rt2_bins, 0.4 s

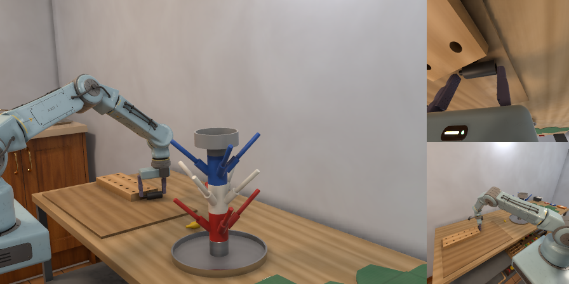R 676 216 38, 0 0 -100, 97 -24 0, 72. Base. Camera -105 -1153 521, 58 79 -20, 80 -60 -3

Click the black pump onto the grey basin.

0 127 128 119 128 128 128 1 128 128 128
